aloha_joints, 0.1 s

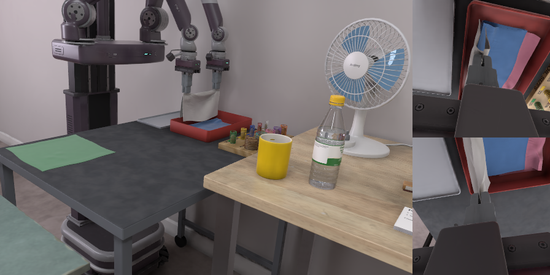R joints -45 41 16 96 0 28 -45, 351 103 174, 0 -1 -100, 100 1 0, 2. L joints 21 4 63 90 0 23 69, 351 303 173, 0 0 -100, 100 0 0, 2. Torso joints 819. Base. Camera 1293 -967 421, -58 76 -30, 78 62 7
[0.370, 0.065, 1.099, 1.564, -0.007, 0.408, 1.209, 0.02, -0.788, 0.710, 0.272, 1.676, -0.009, 0.487, -0.788, 0.02, 0.819, 0.000, 0.000, 0.000]

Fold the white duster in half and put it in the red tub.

[0.365, 0.130, 1.120, 1.521, -0.010, 0.362, 1.217, 0.04, -0.783, 0.760, 0.287, 1.649, -0.009, 0.449, -0.793, 0.00, 0.819, 0.000, 0.000, 0.000]
